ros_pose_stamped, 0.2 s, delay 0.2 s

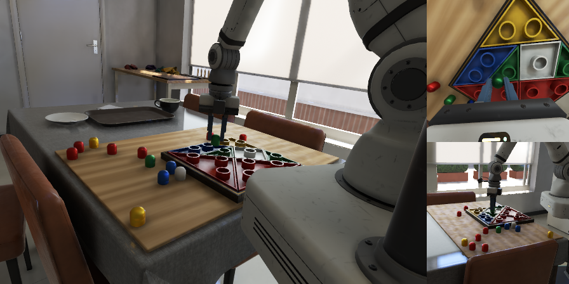R 512 128 86, 1 0 -100, -35 -94 -1, 25. Camera -200 398 321, 89 -33 -32, -32 -94 9
pose: {position: {x: 0.5120, y: 0.1275, z: 0.0862}, orientation: {x: -0.984, y: 0.178, z: -0.002, w: 0.002}}
gripper: {position: 0.0252}

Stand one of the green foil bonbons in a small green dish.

pose: {position: {x: 0.5064, y: 0.0981, z: 0.0817}, orientation: {x: -0.984, y: 0.177, z: -0.003, w: -0.001}}
gripper: {position: 0.0227}
